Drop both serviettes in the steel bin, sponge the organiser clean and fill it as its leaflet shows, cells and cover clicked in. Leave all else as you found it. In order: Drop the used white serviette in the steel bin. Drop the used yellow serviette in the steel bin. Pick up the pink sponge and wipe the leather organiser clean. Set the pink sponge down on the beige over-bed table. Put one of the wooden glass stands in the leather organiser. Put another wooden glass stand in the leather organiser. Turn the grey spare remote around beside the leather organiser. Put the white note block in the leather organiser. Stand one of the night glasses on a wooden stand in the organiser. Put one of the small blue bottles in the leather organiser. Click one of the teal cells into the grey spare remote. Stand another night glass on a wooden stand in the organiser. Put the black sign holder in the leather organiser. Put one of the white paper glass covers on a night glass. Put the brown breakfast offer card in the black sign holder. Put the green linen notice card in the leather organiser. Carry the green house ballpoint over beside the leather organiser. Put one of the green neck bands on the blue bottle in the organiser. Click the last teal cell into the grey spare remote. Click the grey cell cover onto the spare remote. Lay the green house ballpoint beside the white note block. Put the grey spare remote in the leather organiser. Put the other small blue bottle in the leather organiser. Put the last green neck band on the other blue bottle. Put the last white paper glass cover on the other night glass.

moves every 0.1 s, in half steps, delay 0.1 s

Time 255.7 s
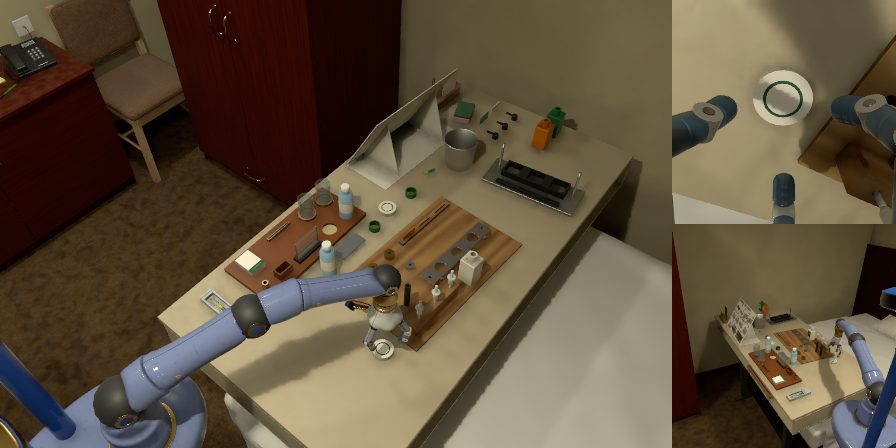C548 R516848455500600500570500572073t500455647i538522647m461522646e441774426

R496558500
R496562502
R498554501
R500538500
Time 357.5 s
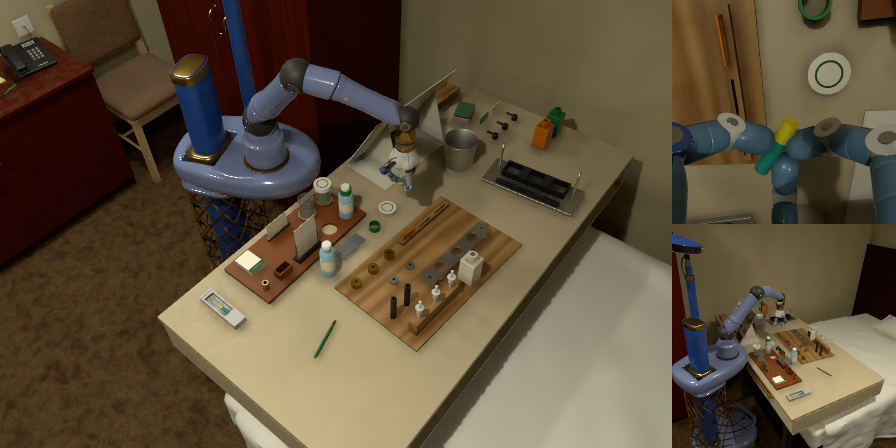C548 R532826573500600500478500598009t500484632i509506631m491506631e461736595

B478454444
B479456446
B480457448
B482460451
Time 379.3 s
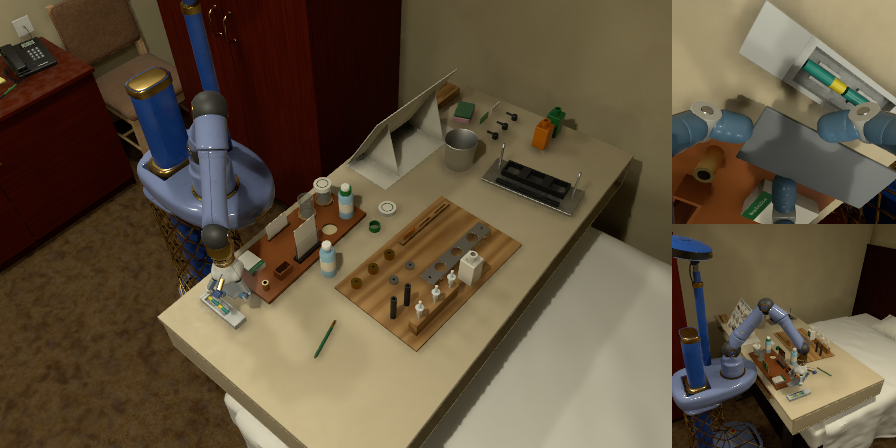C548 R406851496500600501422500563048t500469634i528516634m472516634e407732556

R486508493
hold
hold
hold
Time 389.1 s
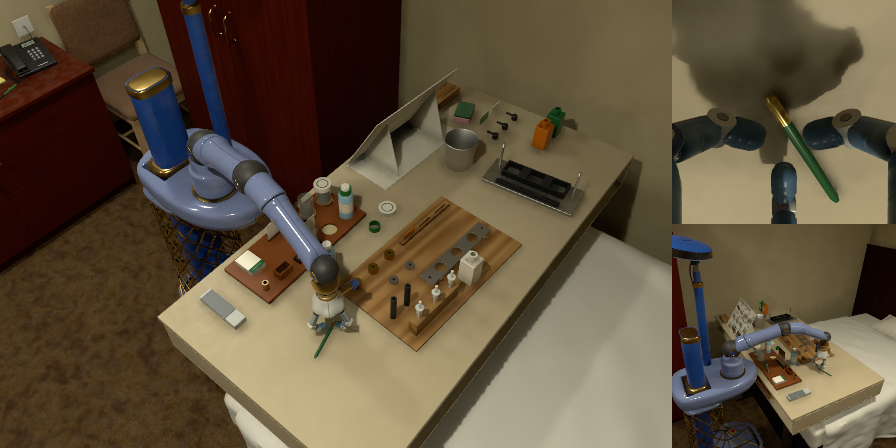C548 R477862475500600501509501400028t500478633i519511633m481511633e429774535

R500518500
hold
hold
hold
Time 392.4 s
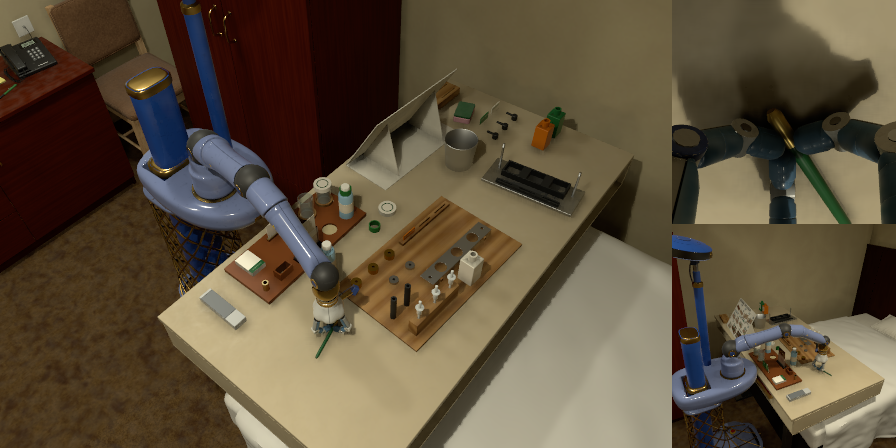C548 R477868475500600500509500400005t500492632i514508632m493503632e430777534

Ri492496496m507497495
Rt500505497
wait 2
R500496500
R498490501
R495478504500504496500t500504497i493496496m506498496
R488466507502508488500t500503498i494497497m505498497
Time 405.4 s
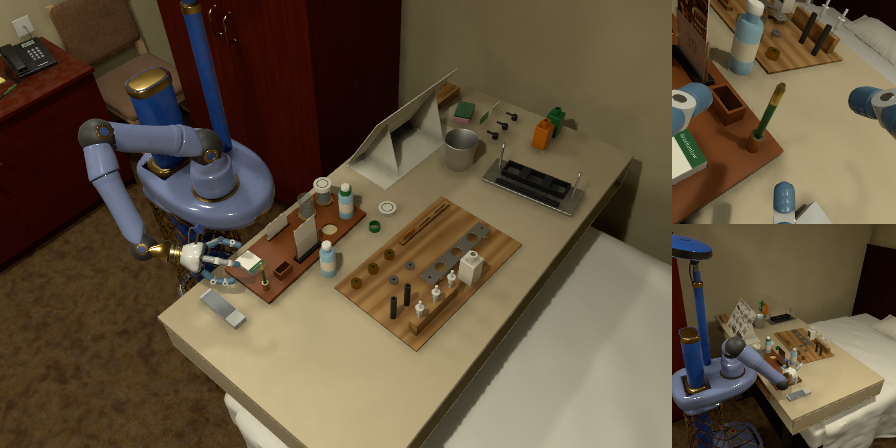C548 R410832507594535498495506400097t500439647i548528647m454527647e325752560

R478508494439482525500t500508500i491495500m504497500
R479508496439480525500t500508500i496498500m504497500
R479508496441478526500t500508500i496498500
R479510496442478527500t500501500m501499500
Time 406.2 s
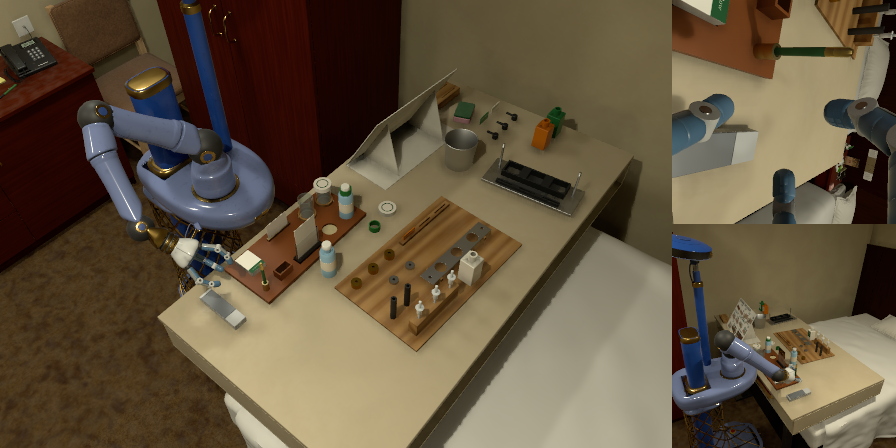C548 R400836505578560482538433437067t500454647i533520647m466520647e323746571

R480512498449470533500t500503500i501501500m499500500
R479514496450470535500
R479514496451466537500
R481514495453466538500
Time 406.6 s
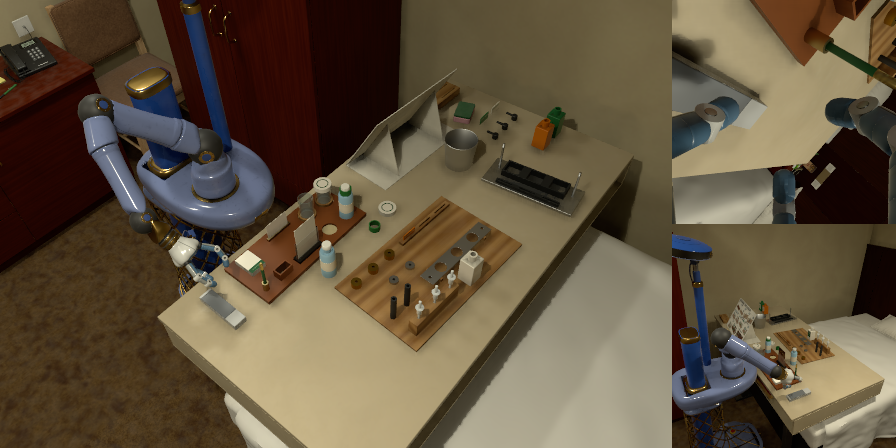C548 R395839504567570474565428476067t500457647i535520647m465520646e323744576

R481516495456466539500
R480516498460466537500
R481516497463468536500
R485514496470474531500
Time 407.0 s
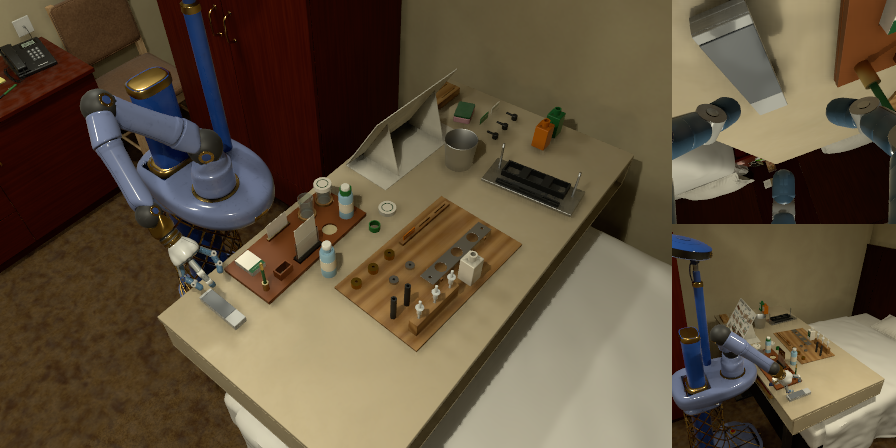C548 R390843503554576465584448518067t500458647i535521647m464520647e325741577

R490508498479480522500
R494504501487488515500
R496502500492494508500
hold
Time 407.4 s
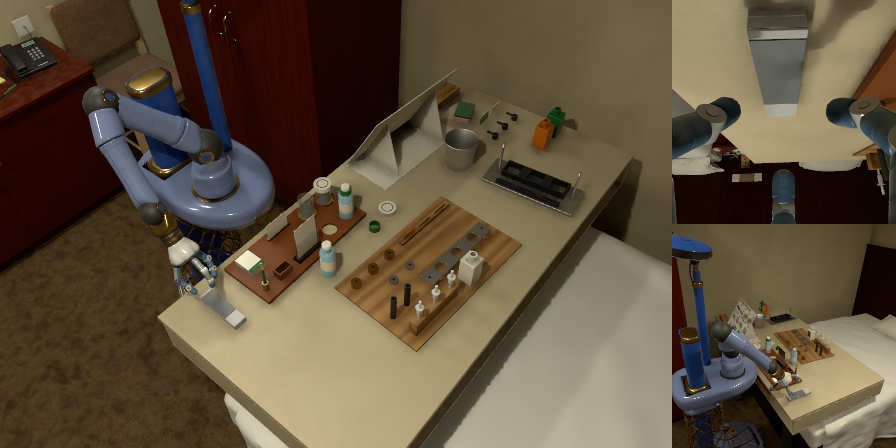C548 R388845502547579460586468539067t500458647i535521647m464520647e328739577

hold
R500500500
R500502500
R500512500
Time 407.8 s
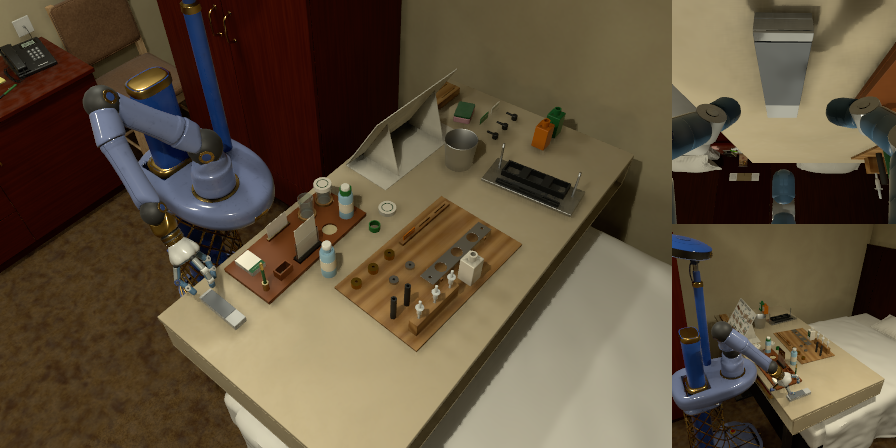C548 R388845502546579459586470540067t500458647i535521647m464520647e328739577

R501524497503502501500
R503542497
R502558495
R499560498
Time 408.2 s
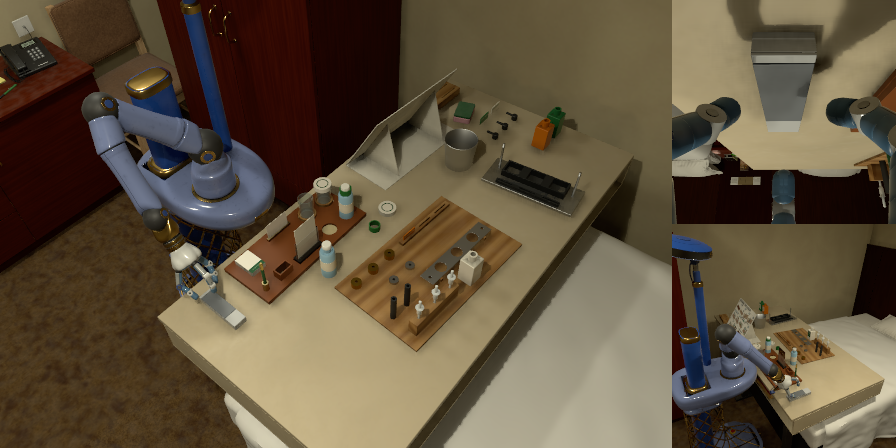C548 R388852502546579460587469539067t500458647i535521647m464520647e328741572

R498552501
R501536502
R500520500
hold
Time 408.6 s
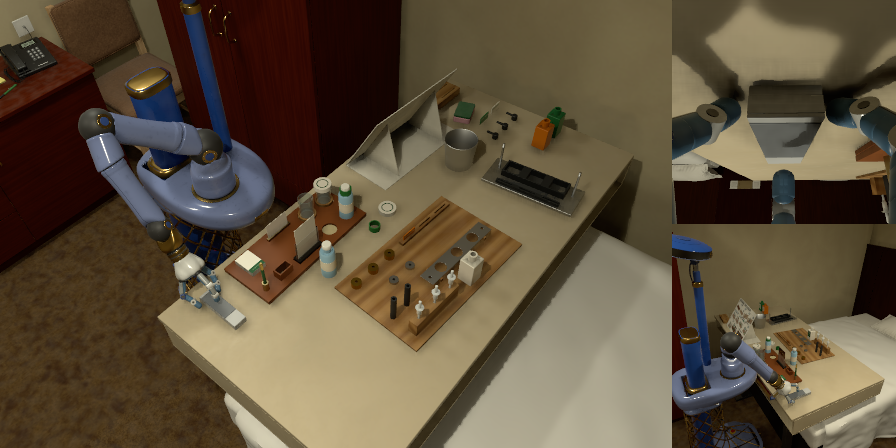C548 R388862501546579460587469539066t500459646i535521647m464520647e325748564

hold
Rt500502501i498498500m503499500
Rt500504501i496496500m505498500
Rt500504500
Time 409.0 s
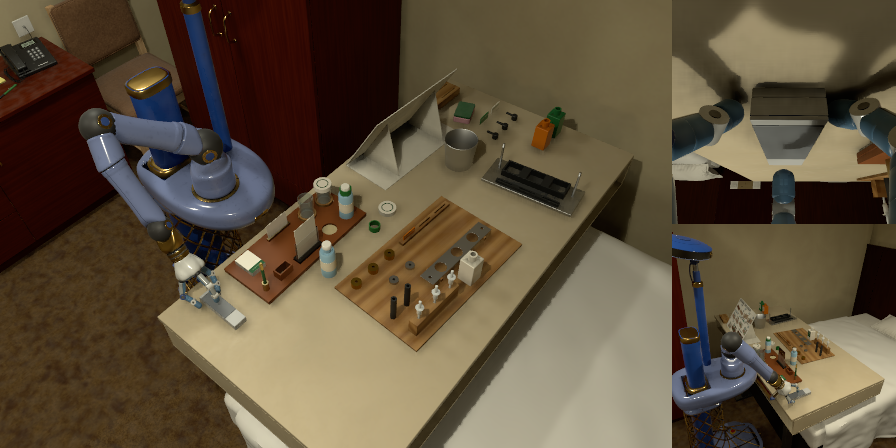C548 R387862501545579459587470539063t500461646i534521647m465520647e326748564

R503504501501500497500t500505500i496497500m504497500
Rt500505500i495497500m504497500
Ri496497500m504497500
Rt500501500i500499500m505498500
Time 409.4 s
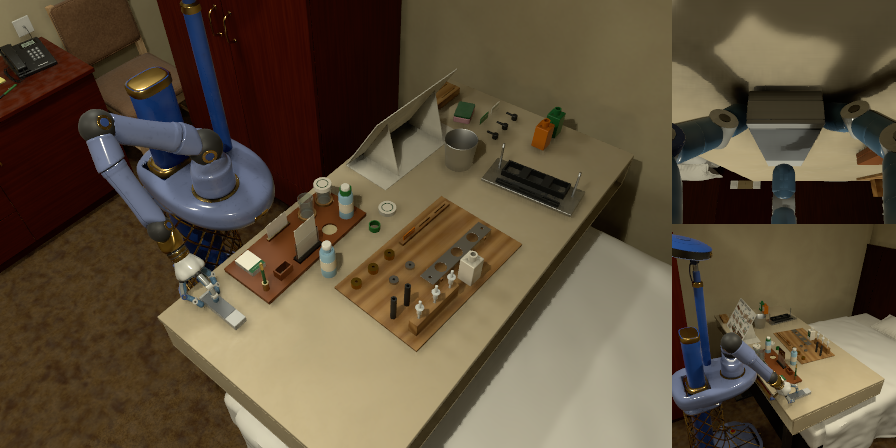C548 R387862501546579459587470539051t500468646i529518647m471517647e325749564

Rt500499500m505498500
Rm505497500
Rm504497500
Rm504497500
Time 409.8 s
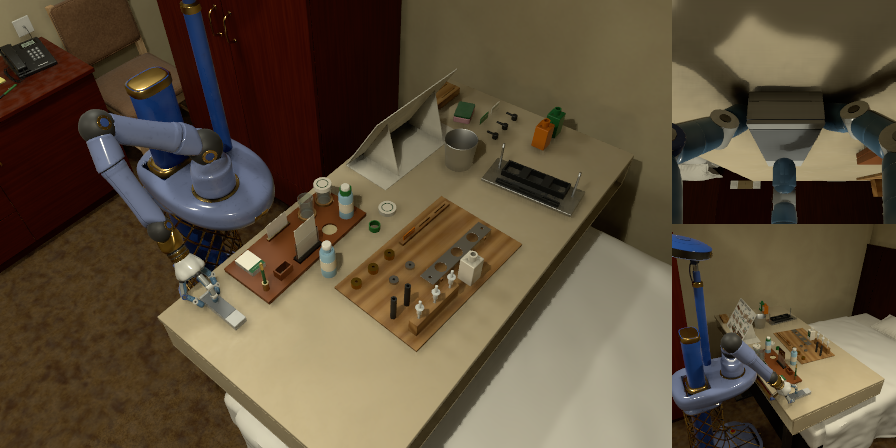C548 R388862501546579459587470539047t500468646i529518647m476514647e325749564

Rm505497500
hold
Rm505497500
Rm505497500
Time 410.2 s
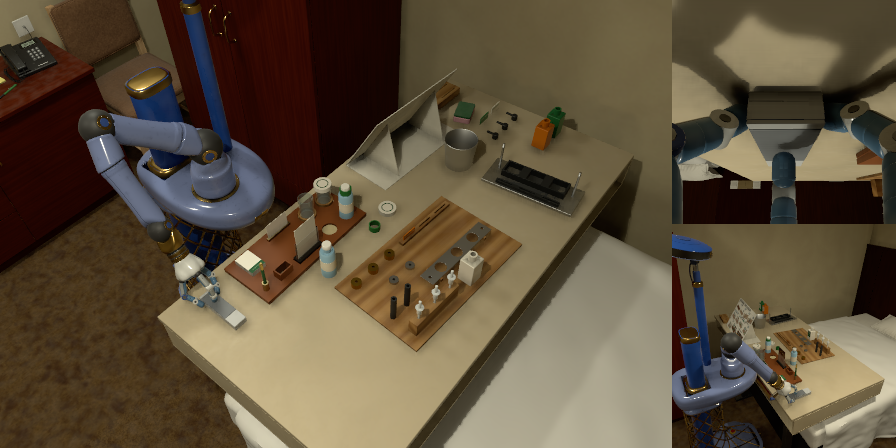C548 R388862501546579459587470539043t500468646i529518647m481511647e325749564

Rm505497500
Rm505497500
Rm505497500
Rm505497500
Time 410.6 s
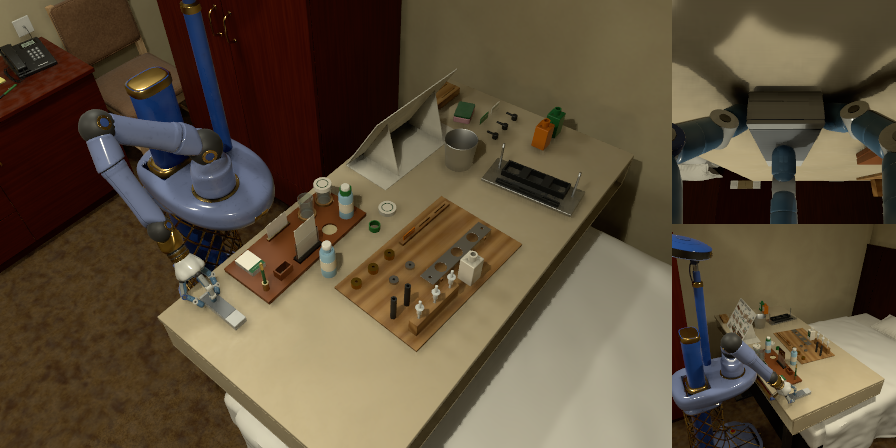C548 R388862501546579459587470539039t500468646i529518647m486508647e325749564

Rt500502500i496497499m504498498
Rt500505499i493496498m506497496
hold
hold
R502496499
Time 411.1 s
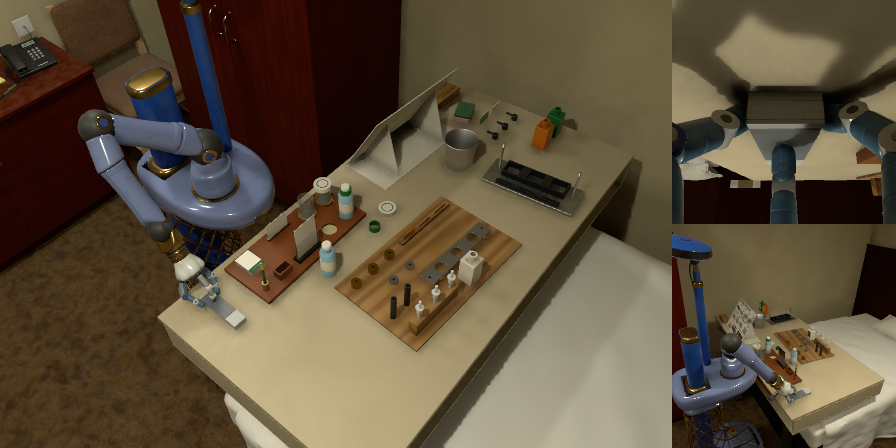C548 R388862501546579459587469539037t500468646i528517647m487507647e325749564

R502488499i495496498
R504474498503500503500m504498499
R507458495505500507500
R513440490513500514500i495495498m500500501
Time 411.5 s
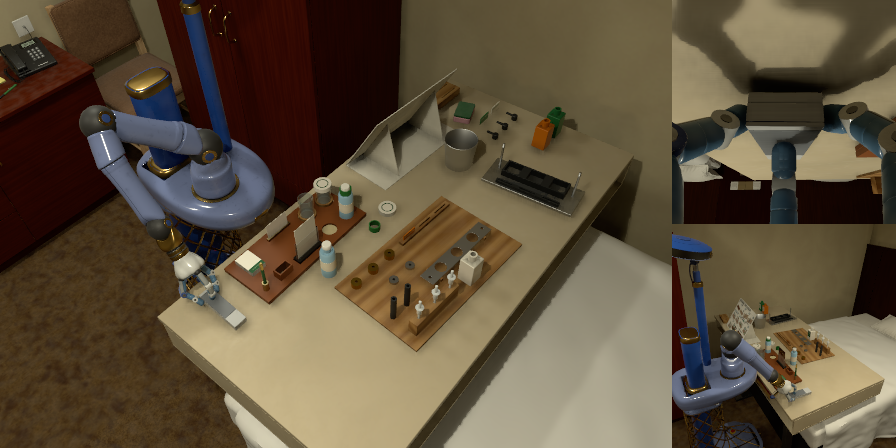C548 R388859501545580460587470539034t500468646i528517646m491505645e326746565

R520422485521500524500i496495499m501499499
R528410479532498534500
R533400475539498544500
R535402480540500546500
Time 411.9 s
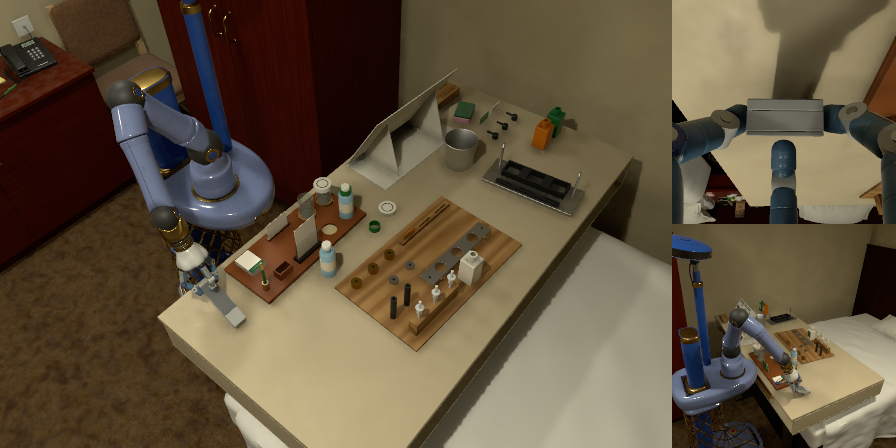C548 R392842498528593477592481535033t500468646i528517646m492504644e350729567

R532408493539500544500
R526424519532500538500
R524442546524500531500
R527458578518500521500
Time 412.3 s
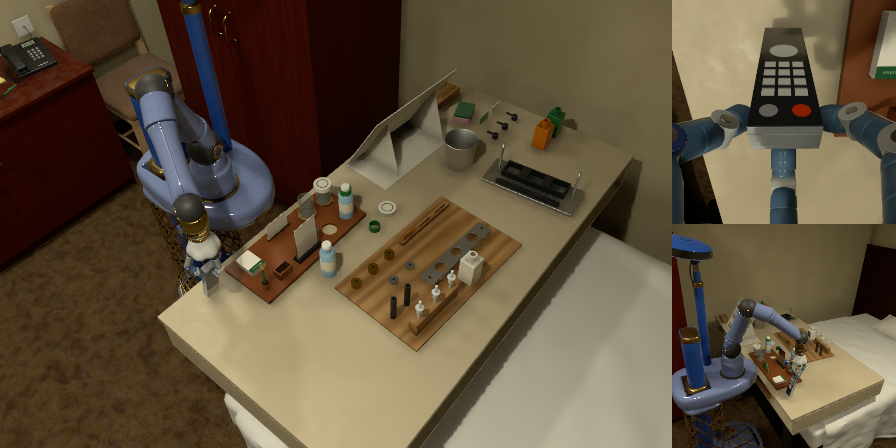C548 R397825500499600501595501532033t500468646i528517647m492504644e371723565

R533470597512500512500
R546478600508500508500
R563482590508498508500
R585488565508498508500
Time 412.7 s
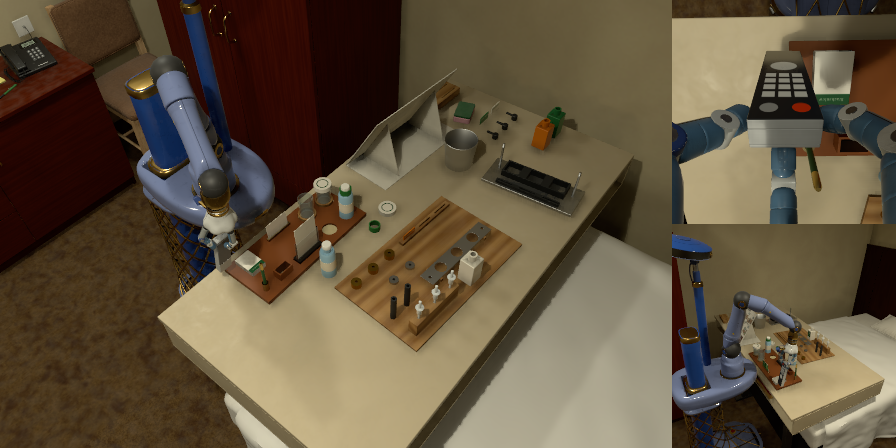C548 R406818519490599507594507532033t500468646i528517647m492504644e380718577

R600494539509500507500
R608500512509500507500
R612504491507500506500
R601508478506500504500
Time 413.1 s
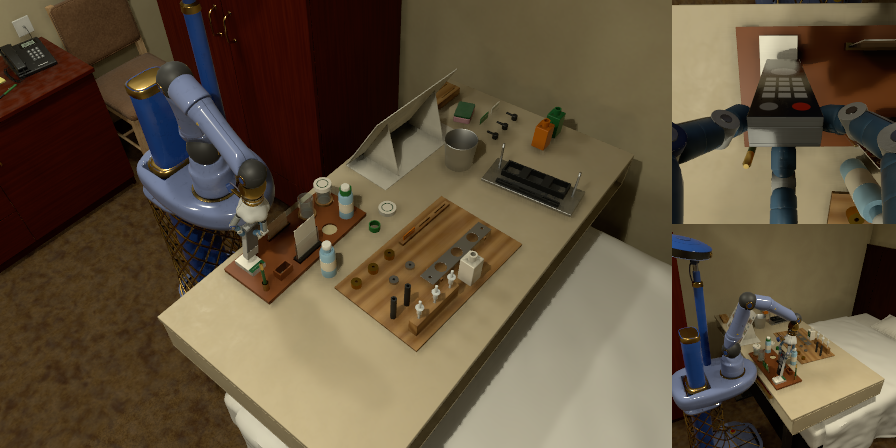C548 R427817526484598513594511533033t500468646i528517647m492504644e384720572

R585510474e534546418
R559508476503500501500i497494499
R536506482
R516504493
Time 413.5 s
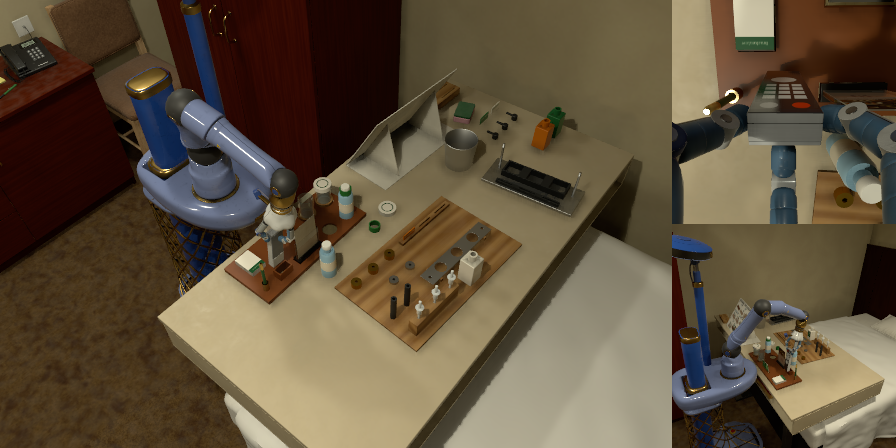C548 R444819521482597516593512534033t500468646i528517647m492504644e391729555

hold
R500498500
hold
hold
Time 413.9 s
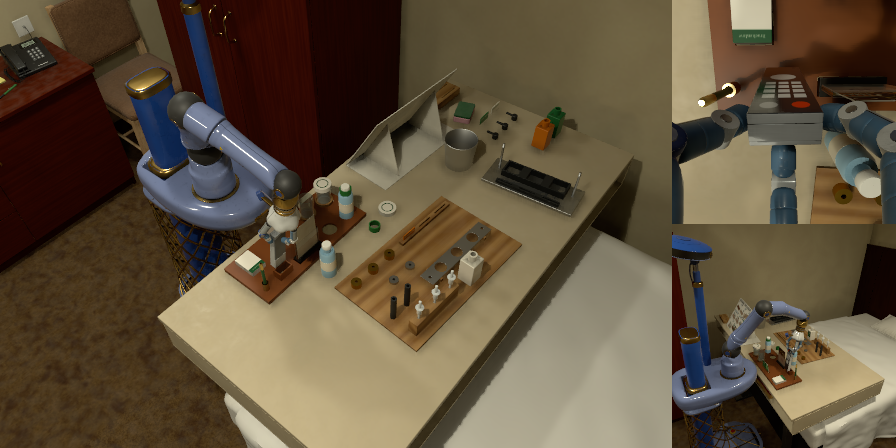C548 R445819520482597515593512534033t500468646i528517647m492504644e393730553

R499500498
R501500497503500501500
R504500494503500503500
R506500493504500505500
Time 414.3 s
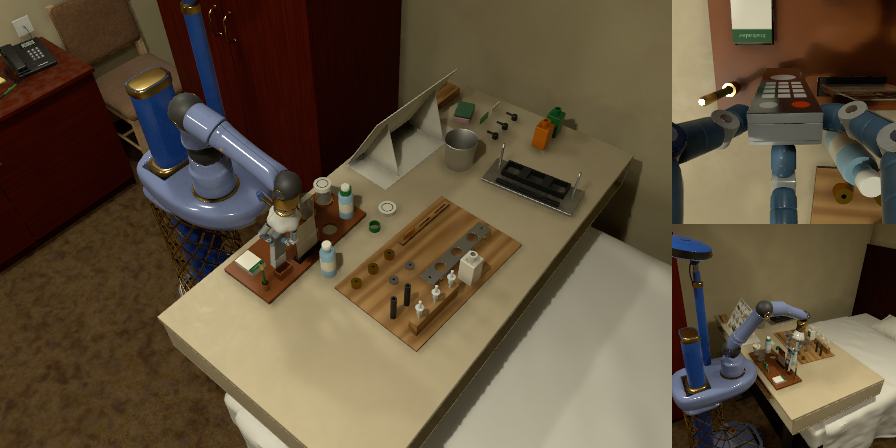C548 R445819520482597516593512534033t500468646i528517647m492504644e393731553

R508500492505500507500
R509502490507500506500
R506502489507500506500
R505502491504500505500
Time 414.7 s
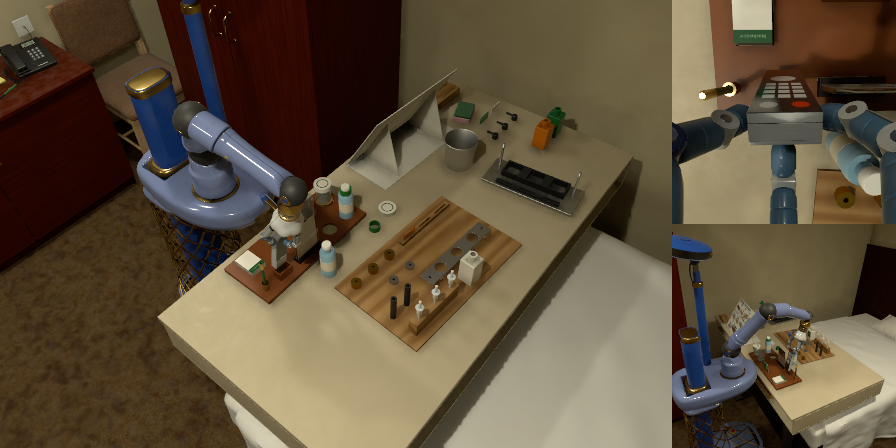C548 R447820518478595520593514534033t500468646i528517647m492504644e396734549

R505500496503500503500
R503500497
hold
R500498500
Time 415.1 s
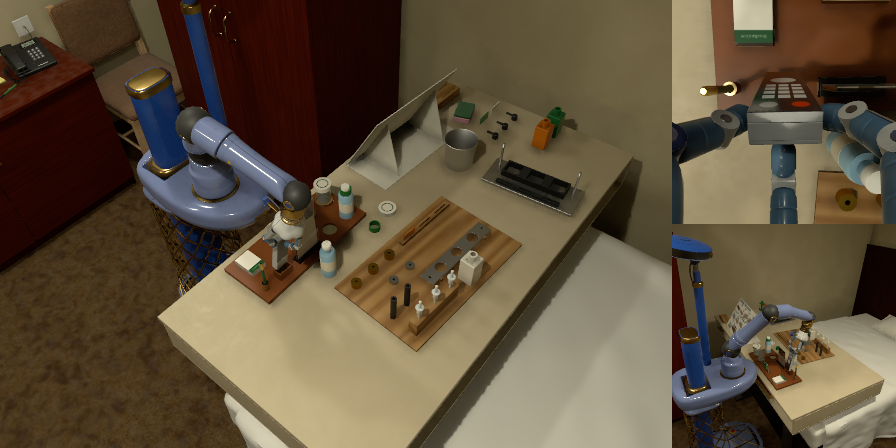C548 R447820517476595522593515534033t500468646i528517647m492504644e398737546

hold
hold
R500500500501500502500
R500504500
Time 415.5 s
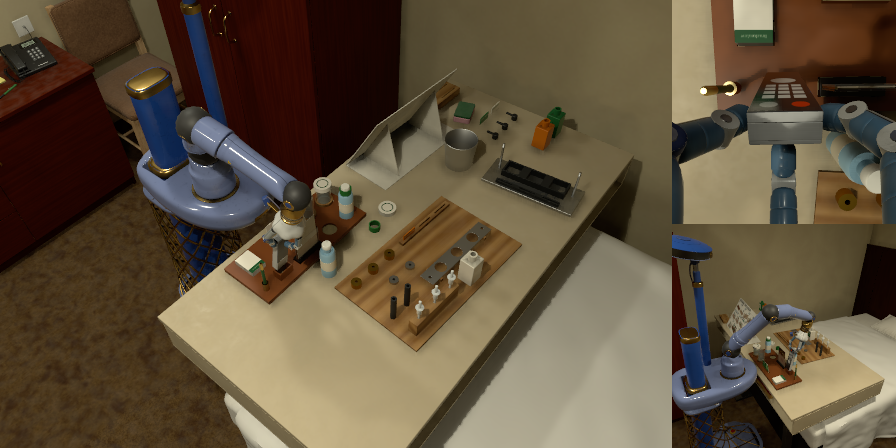C548 R447820517476594522593515534033t500468646i528517647m492504644e398737546

R500508500
R500508500
R500506500
hold
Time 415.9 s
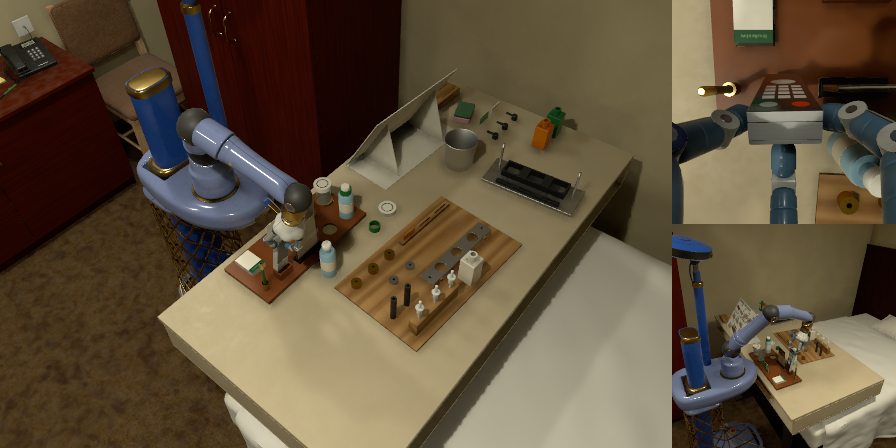C548 R447821517476594523593516535033t500468646i528517647m492504644e398737545

R502500499
R504500498
R505500496
R506500493
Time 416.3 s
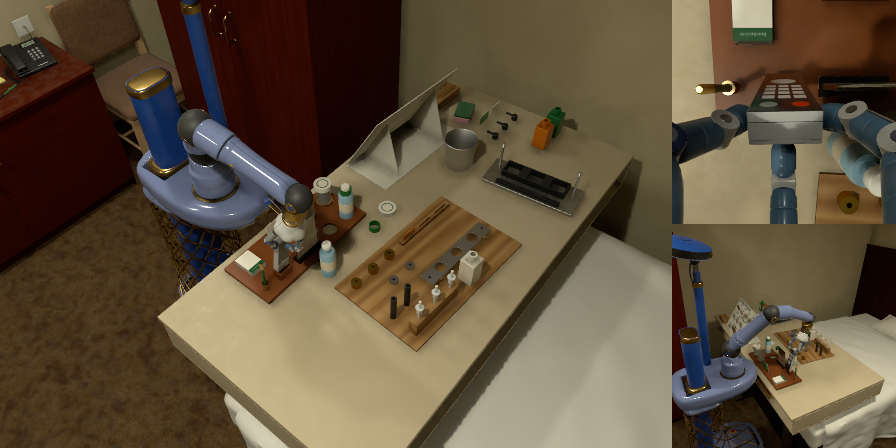C548 R448822516476594523593516534033t500468646i528517647m492504644e399738545

R507500495
R507500495
hold
R500504500
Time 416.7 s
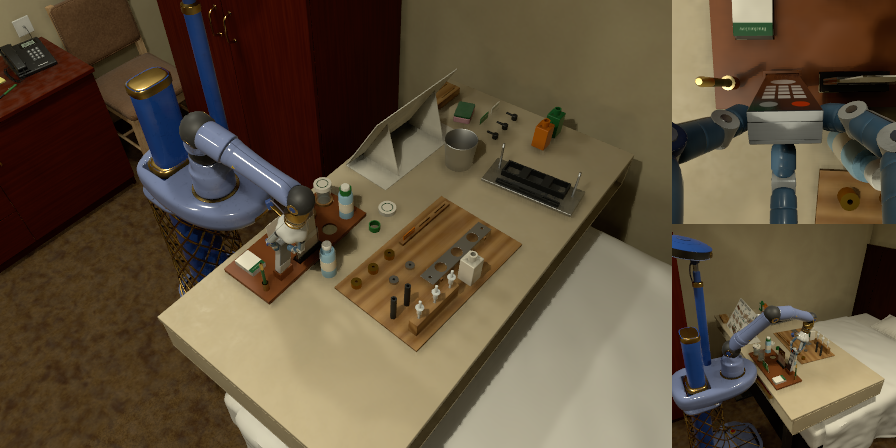C548 R449822515475594523593516534033t500468646i528517647m492504644e400739544

R499506503
R498508501
R498508501
hold
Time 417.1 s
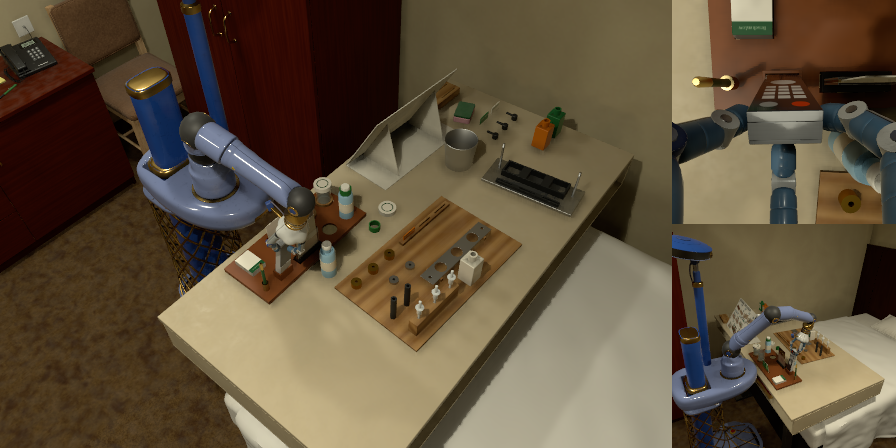C548 R449824515476594523593516534033t500468646i528517647m492504644e400739544

hold
hold
R492506508496500495500
R484514513491500489500
R478520519487500486500
